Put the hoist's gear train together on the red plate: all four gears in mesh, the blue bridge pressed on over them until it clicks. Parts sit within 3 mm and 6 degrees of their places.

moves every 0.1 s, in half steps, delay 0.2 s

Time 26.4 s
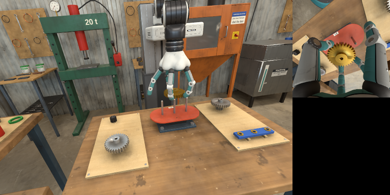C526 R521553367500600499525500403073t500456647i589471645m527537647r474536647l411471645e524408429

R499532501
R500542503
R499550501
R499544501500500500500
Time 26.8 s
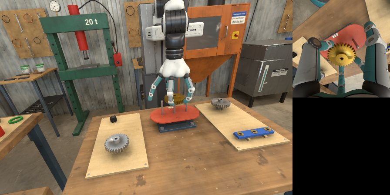C526 R521560368500600500525500403073t500456646i589471645m527537647r474537647l411471645e524412425

R499532501
R499524501
R499520504m493492498r504491498
R499510504
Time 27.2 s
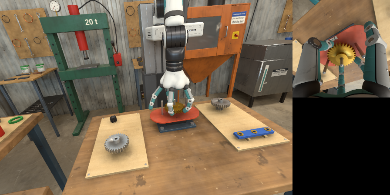C526 R521570367500600500525500403073t500456646i589471645m527537647r474537646l411471645e524419421

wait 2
R499498501t500507498m495494498r504493498
Rt500502499m499498499r501498499
R499496501t500499500m501500500r500501500
Rm501501500
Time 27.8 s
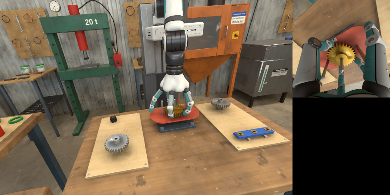C526 R521572368500600500525500403073t500456646i589471645m526537647r474536647l411471645e524421419

Rt500499500r500501500
R499496501m500501500r499501500
Rt500497500i502499499m501503500r498502500l498499499
Rt500495500i509497495m503504500r497503500l491497496
Ri513495492m502503500l487496493
Ri513496492l484495490
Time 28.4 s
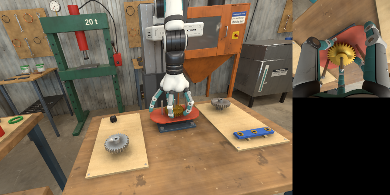C526 R521572368500600500525500403078t500453647i590471645m528539647r473539647l411471645e524421419

R500484503i512496491l487496491
R500460503i511496491l489496491
R520454510i509497493
R556468521500502500500i506498495l496498496
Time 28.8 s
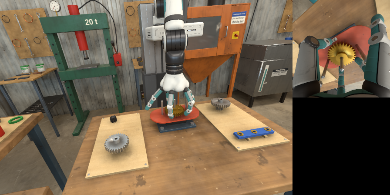C526 R521571368500600500525500403085t500449647i602467638m530542647r471541647l397467637e524420420

R585486528
R595494532500504500500
R597500536501506499500l499500499
R597502533501508499500
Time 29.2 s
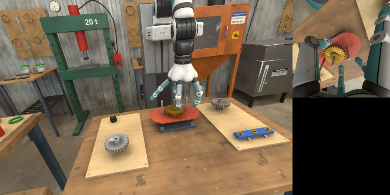C526 R532564371500600499524500403085t500449647i612464630m530542647r470541647l388463630e530414424

R595504532500508500500
R594508533500506500500
R593510535500506497500
R592512532500506497500
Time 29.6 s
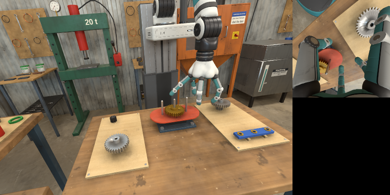C526 R550564377500600500519500402085t500449647i612464630m530542647r470541647l388463629e543413426

R578512527
R559510521501502499500
R533506514
R512500505
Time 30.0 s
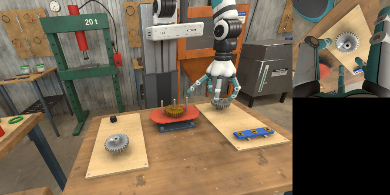C526 R572567384500600500515500401085t500449647i612464630m530542647r470541647l387463629e555414428

hold
hold
R499498501
hold
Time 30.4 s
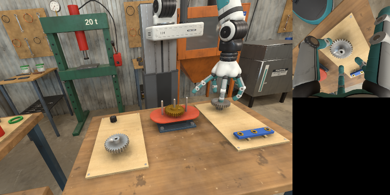C526 R577568386500600500514500401085t500449647i612464630m530542647r470541647l387463629e558415429

R499502501
R496518502
R496536502
R496542502
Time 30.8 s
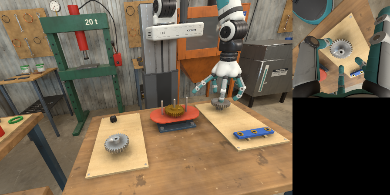C526 R577569386500600500514500401085t500449647i612464630m530542647r470541647l387463629e558416429

R497536500
R499520501497500500500
hold
hold
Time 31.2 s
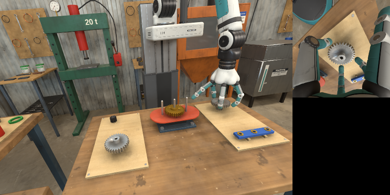C526 R577577385500600501514501401085t500449647i612464630m530542647r470541647l387463629e559422425

hold
R497498500
hold
R497498500
R496498499
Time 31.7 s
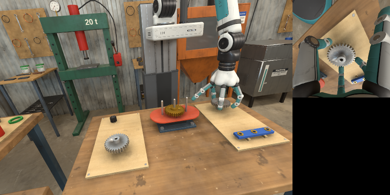C526 R577578386500600500514500401085t500449647i612464630m530542647r470541647l387463629e559422425

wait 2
Rm500499500
Rt500504500m498497500r502497500
Rt500505500m497496500r503496500
Rt500505500m497496500r503496500
Rt500505500m497496500r503496500
